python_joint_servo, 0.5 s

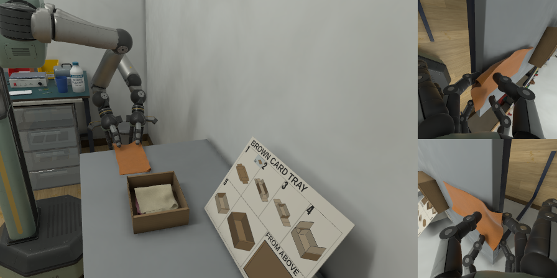R joints 83 -9 -146 104 -82 -12 116, 363 -234 19, 19 -67 -72, 0 73 -68, 19, tips 0 -20 145, 23 99 132, 0 17 147, -23 99 133. L joints 74 -5 -125 66 -14 19 -103, 449 -235 21, -19 -67 -72, -1 -73 68, 19, tips 0 19 145, 23 -102 130, 0 -18 147, -23 -97 134. Torso joints 795. Base. Camera 224 -1444 670, 39 80 -45, 91 -40 8
right.servo_j([1.448, -0.150, -2.552, 1.822, -1.437, -0.217, 2.021])
right.gripper.move(0.019)
right.move_thumb(0.000, -0.020, 0.145)
right.move_index(0.023, 0.099, 0.132)
right.move_middle(0.000, 0.017, 0.147)
right.move_ring(-0.023, 0.099, 0.133)
left.servo_j([1.293, -0.085, -2.180, 1.151, -0.245, 0.336, -1.806])
left.gripper.move(0.019)
left.move_thumb(0.000, 0.019, 0.145)
left.move_index(0.023, -0.102, 0.130)
left.move_middle(0.000, -0.018, 0.147)
left.move_ring(-0.023, -0.097, 0.134)
torso.move(0.795)
base.move(0.000, 0.000, 0.000)

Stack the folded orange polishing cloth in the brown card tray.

right.servo_j([1.437, -0.160, -2.552, 1.802, -1.437, -0.215, 2.016])
right.gripper.move(0.002)
right.move_thumb(0.000, -0.010, 0.145)
right.move_index(0.023, 0.102, 0.130)
right.move_middle(0.000, 0.008, 0.147)
right.move_ring(-0.023, 0.102, 0.129)
left.servo_j([1.288, -0.075, -2.185, 1.159, -0.240, 0.331, -1.812])
left.gripper.move(0.002)
left.move_thumb(0.000, 0.010, 0.145)
left.move_index(0.023, -0.103, 0.130)
left.move_middle(0.000, -0.008, 0.147)
left.move_ring(-0.023, -0.103, 0.129)
